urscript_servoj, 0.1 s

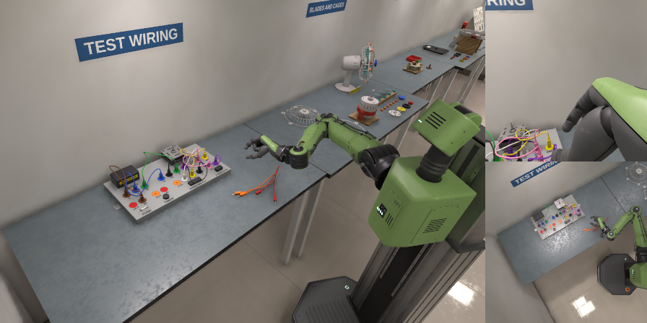R joints -11 80 141 -105 137, 438 -458 202, 71 -31 -63, -4 -91 41, 14, tips 15 26 125, 15 68 125, 6 43 74, -10 40 66. Torso joints 538. Base. Camera 771 548 957, -24 -76 -61, -97 23 9
servoj([-0.1977, 1.3932, 2.4573, -1.8324, 2.3860])
rq_move(217)
set_thumb([0.015, 0.026, 0.125])
set_index([0.015, 0.068, 0.125])
set_middle([0.006, 0.043, 0.074])
set_ring([-0.010, 0.040, 0.066])
set_torso([0.538])
set_base([0.000, 0.000, 0.0000])

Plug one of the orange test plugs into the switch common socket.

servoj([-0.2029, 1.3022, 2.4471, -1.8267, 2.3370])
rq_move(216)
set_thumb([0.015, 0.026, 0.124])
set_middle([0.007, 0.044, 0.074])
set_ring([-0.010, 0.040, 0.065])
set_base([0.000, 0.000, -0.0006])
